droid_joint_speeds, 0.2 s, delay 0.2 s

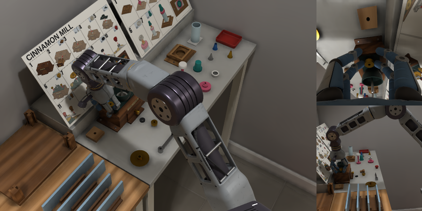R joints 10 35 80 -14 65 2, 928 -162 93, -2 -21 -98, 99 -11 0, 31, tips 18 -23 147, 18 23 147, -18 19 146, -18 -19 146. Torso joints 314. Camera 252 534 1194, 36 -55 -75, -83 -55 1

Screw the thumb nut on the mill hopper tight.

[0.17, -0.22, 0.37, 0.34, -0.50, -2.27, 0.75, 0.000, 0.000, 0.000, 0.000, 0.000, 0.000, 0.000, 0.000, -0.006, 0.000, 0.000, 0.000, 0.000]
